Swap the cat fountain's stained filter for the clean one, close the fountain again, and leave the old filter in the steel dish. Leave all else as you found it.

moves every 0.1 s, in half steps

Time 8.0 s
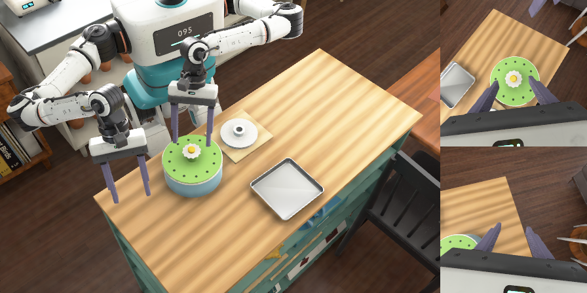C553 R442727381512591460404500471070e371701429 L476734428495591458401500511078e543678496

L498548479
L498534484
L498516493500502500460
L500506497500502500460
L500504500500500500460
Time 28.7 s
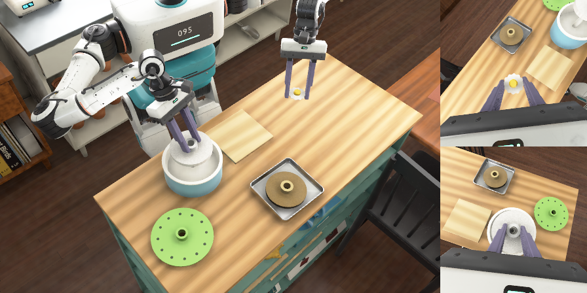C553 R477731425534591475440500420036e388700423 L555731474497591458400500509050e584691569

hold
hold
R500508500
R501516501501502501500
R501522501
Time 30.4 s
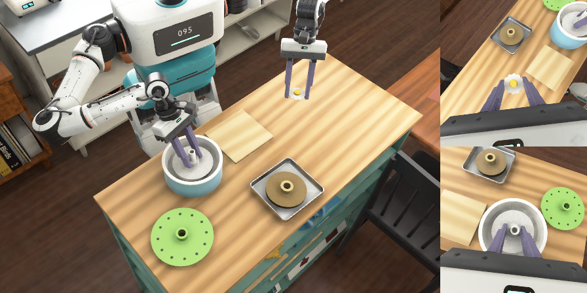C553 R477750425533591475439500421036e385710424 L555731474497591458400500509050e584691569

hold
R500502500500500500500
hold
hold
hold
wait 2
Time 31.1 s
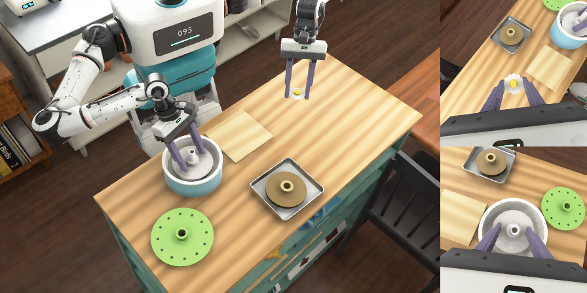C553 R477751425533591475440500420069e385710424 L555731474497591458400500509050e584691569

R492476506500502500500
R482450513500506500500
R474428516500510500500
R469420512500512500513e499454499 Le500500500
R479440472500518500500
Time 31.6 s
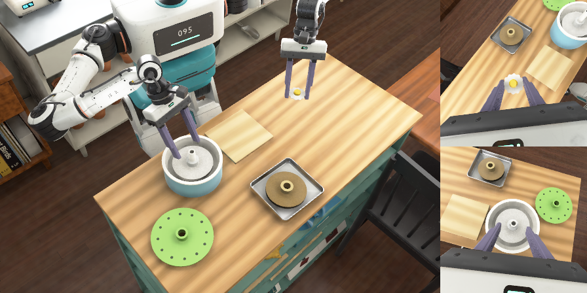C553 R472736429532591473435500424069e384702424 L555731474497591458400500509050e584691569

R492468429501526501526
R502492405501528501500
R506504398500526500512
R507510397497526500500
R509514398497526500507
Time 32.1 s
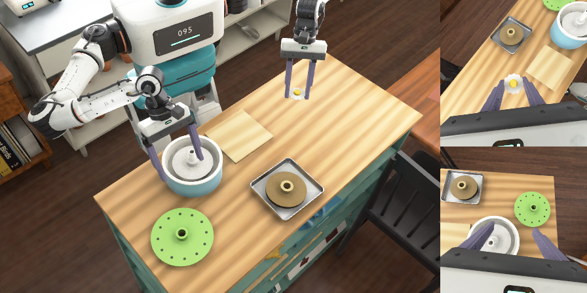C553 R471733407525591467419501441108e386701423 L555731474497591458400500509050e584691569

R506528401497526500500
R502544408497524500500
R498560418499520499500e506518500
R495566429499518499500e499520501
R494558445497514500500
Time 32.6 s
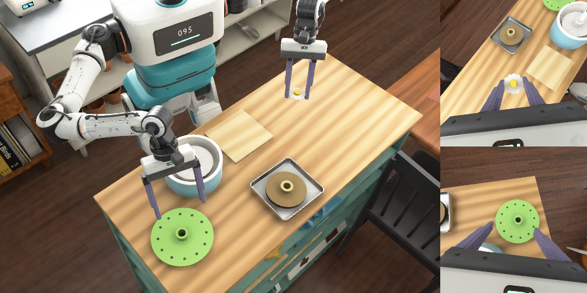C553 R471746380516591462408501462115e390705423 L555731474497591458400500509050e584691569

R496544463497510500500
R498524482
hold
hold
hold
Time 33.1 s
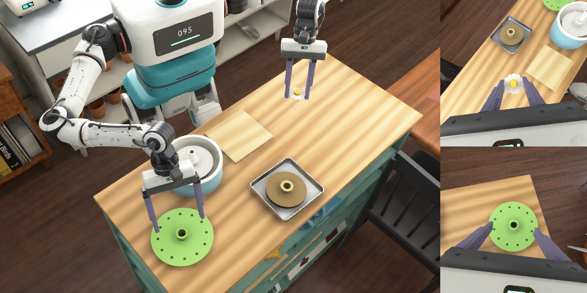C553 R470752375514591461406500466115e390708423 L555731474497591458400500509050e584691569

hold
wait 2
R504520490
R507538481
R507544481
R505536483499500499460
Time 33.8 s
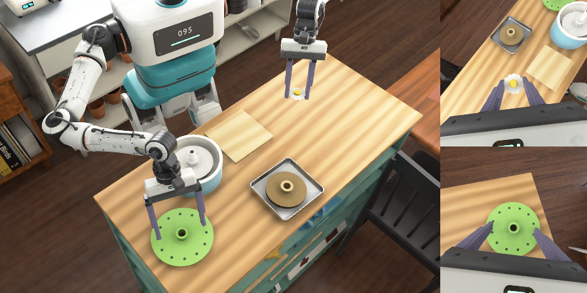C553 R471758372514591461406500466115e392710423 L555731474497591458400500509050e584691569

R504524487499500499460
R503514494500500500460
hold
R500502500500500500460
R500500500499500499460
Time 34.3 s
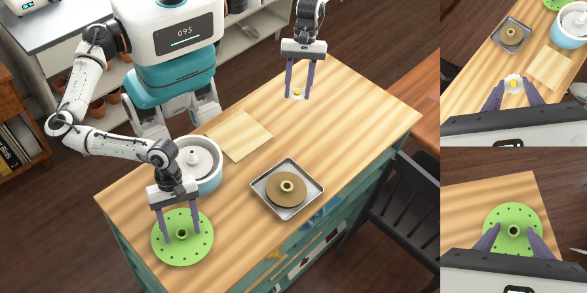C553 R472762370514591461406500466075e392712423 L555731474497591458400500509050e584691569

R500500500500500500460
R500498500500500500460
R501498499500500500460
R500500500500500500460
R500500500500500500465
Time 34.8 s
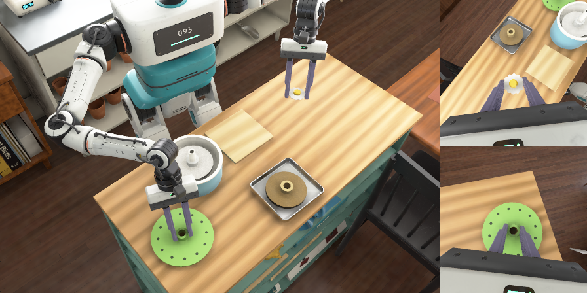C553 R472762370515591460406500466033e392712423 L555731474497591458400500509050e584691569

hold
hold
R500474500
R500446500
R501420501
R502406507500498500500e511452494
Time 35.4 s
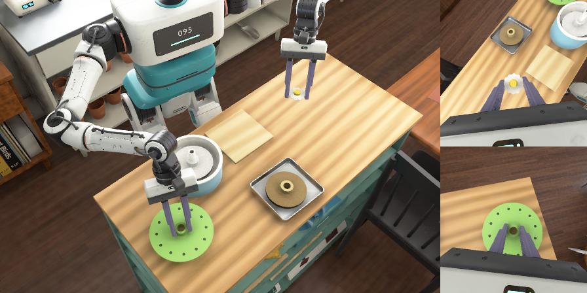C553 R472754370515591460406500466032e393708422 L555731474497591458400500509050e584691569

R503402520500494500500
R502410538500488500500
R504432562500480500500
R506454583500476500500
R508476596500472500500
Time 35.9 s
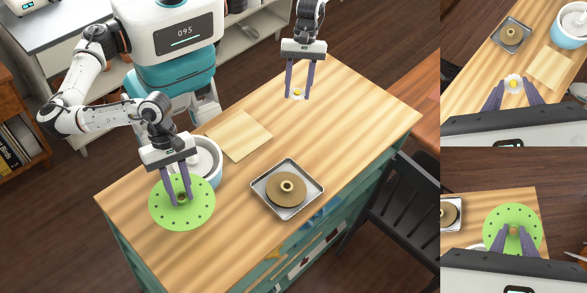C553 R473730384520590462412500453032e392699422 L555731474496591458400500509050e584691569

R508492602501470501500
R507502603501470501500
R508504604501468501500e487502502
R508506604503468500500e493500502
R508504599503470500500e501496501
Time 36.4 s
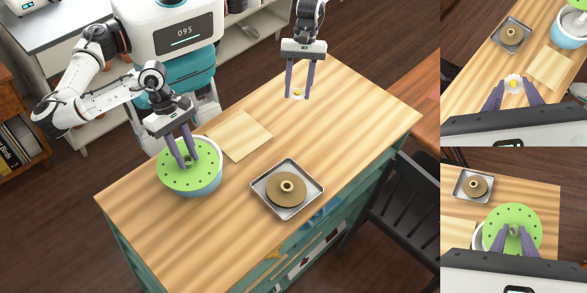C553 R476729412530590469429499429032e388700423 L555731474497591458400500509050e584691569

R506504580503476500500
R504502556503484500500
R502502530501492501500
hold
hold
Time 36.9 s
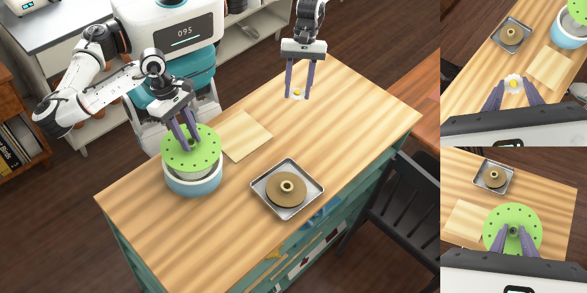C553 R477730425533591474439500421032e389699423 L555731474497591458400500509050e584691569

hold
R501514501501500499500
R501530501
R500534500
R500530500
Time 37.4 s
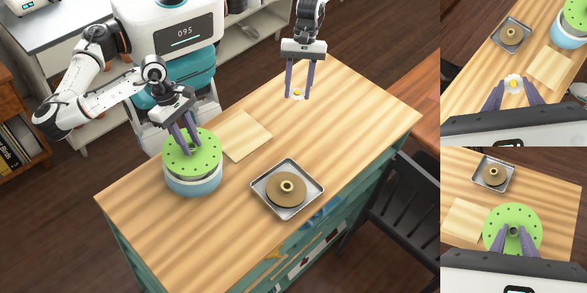C553 R477735425534591475439501421032e388702423 L555731474497591458400500509050e584691569

R499536501
R500540500
R500532500
R500520500
R500508500
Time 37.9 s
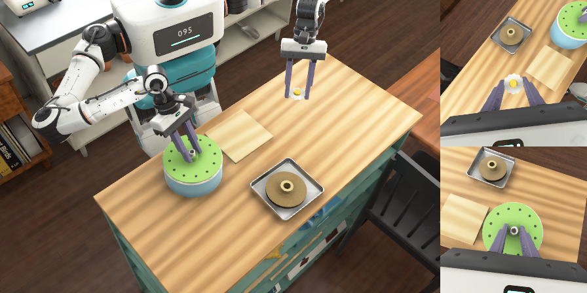C553 R478744425534591475439500421032e386707424 L555731474497591458400500509050e584691569

hold
hold
R500502500501500499534
hold
hold
hold
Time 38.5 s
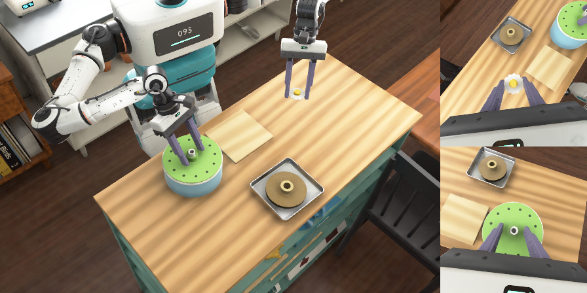C553 R477744425534591475439501421066e386707424 L555731474497591458400500509050e584691569

hold
hold
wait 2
R490476507500502500500
R481450512500506500500 L496500499
R466436501499514499500 L477500486
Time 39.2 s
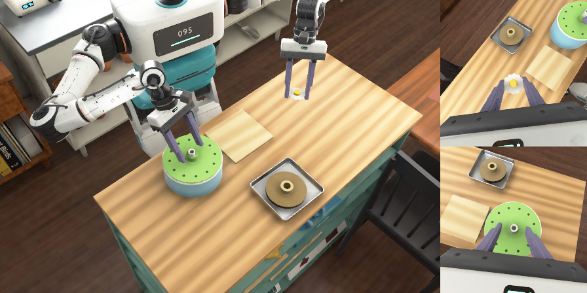C553 R475739427534591474437501422066e385704424 L555731474496591458400500509050e584691569

R456436483499520501500 L454498470
R449456449501524501500 L432498455500502500500
R448480421500528500500 L419498448
R445492409500530500500 L412500444
R447494408499530501500 L414498443e482474406
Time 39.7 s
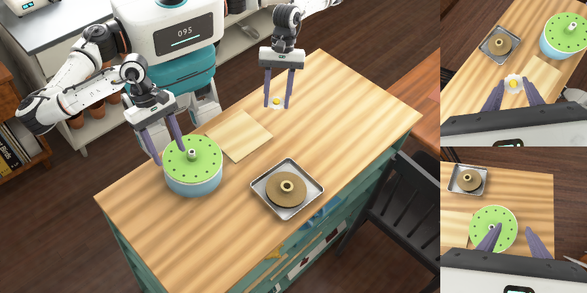C553 R461729412527591467421501439066e376700426 L536731462497591458400501509050e583687549

R447494408499530501500 L414498443499502501500e474470409
R445494409499530501500 L412498444
R445492412499530501500e479492510 L412498444
R448492415499528501500 L412498444
R459494430497522500500 L412498444499502501500
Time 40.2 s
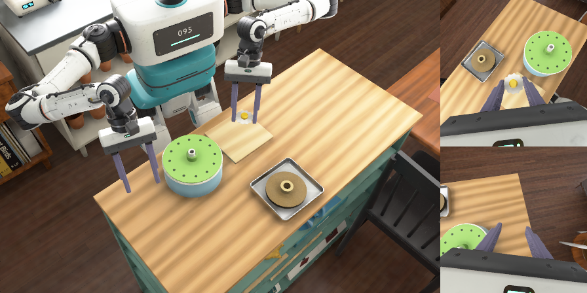C553 R446727387515591461407500464066e370699429 L511731447496591458401500510050e571680523

R470498453497516500500 L414498446
R485498475 L414498446
L414498443e432488432
R500498500500502500500 L414498443e428488440
L418498447499502501500e429494447
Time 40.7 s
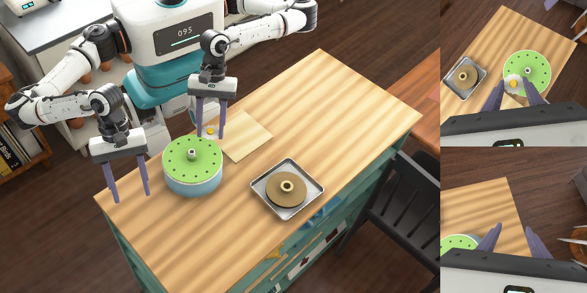C553 R442726381512590459404500471066e370699429 L489730433495591459401500511050e552677502

R500500500 L432498458e441496461
L454498470
L477498484497500500500
hold
L500500500
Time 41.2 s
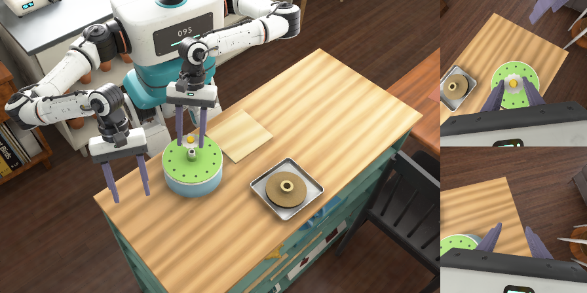C553 R442726381512591459404500471066e370699429 L476730425495591458401500511050e541676496

hold
hold
hold
hold
L500510500
L500522500
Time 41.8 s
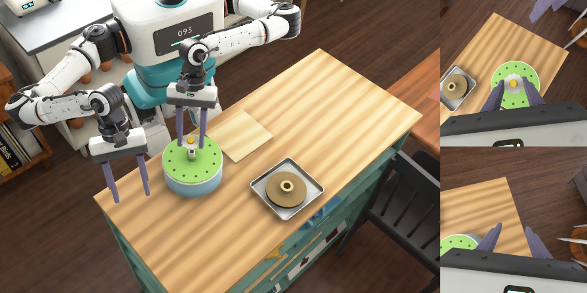C553 R442726381512591459404500471066e370699429 L476732425495590458401500511050e541677496

L501528501
L501528501
L500528500
L500524500
L500522500
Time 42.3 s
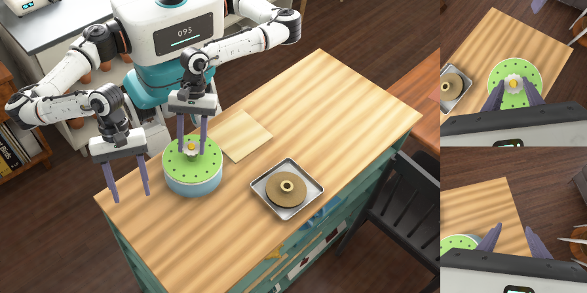C553 R442726381512591459404500471066e370699429 L476739425495590458401500511050e542680495

L500520500
L500514500
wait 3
L500498500500500500534
hold
hold
